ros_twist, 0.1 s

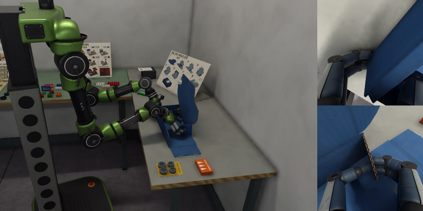R 640 -257 831, 56 -53 -63, -69 -72 -1, 0, tips 0 -3 126, 12 10 130, -12 13 131. L 571 -16 804, 12 8 -99, 36 -93 -3, 5, tips 0 20 125, 12 -5 131, -12 0 127. Base. Camera -28 -1275 1613, 39 80 -46, 91 -42 4

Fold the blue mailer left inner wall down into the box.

right_twist: {linear: {x: 0.000, y: 0.000, z: 0.000}, angular: {x: 0.00, y: 0.00, z: 0.00}}
right_gripper: {position: 0.001}
right_thumb: {thumb_x: 0.000, thumb_y: -0.014, thumb_z: 0.001}
right_index: {index_x: 0.000, index_y: 0.012, index_z: 0.001}
right_middle: {middle_x: 0.000, middle_y: 0.012, middle_z: -0.001}
left_twist: {linear: {x: 0.000, y: 0.000, z: 0.000}, angular: {x: 0.00, y: 0.00, z: 0.00}}
left_gripper: {position: 0.000}
left_thumb: {thumb_x: 0.000, thumb_y: 0.028, thumb_z: 0.016}
left_index: {index_x: 0.000, index_y: -0.013, index_z: 0.014}
left_middle: {middle_x: 0.000, middle_y: -0.019, middle_z: 0.011}
cmd_vel: {linear: {x: 0.000, y: 0.000}, angular: {z: 0.00}}
